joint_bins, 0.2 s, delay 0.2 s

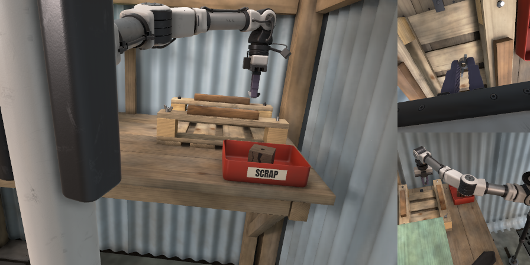R joints -11 104 92 56 -104 -97 31, 865 -193 969, -1 -1 -100, -97 -26 2, 15. Torso joints 578. Base. Camera -11 -298 1091, 91 30 -30, 33 -94 7

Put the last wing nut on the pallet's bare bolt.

135 129 127 136 127 129 112 0 129 128 128 128
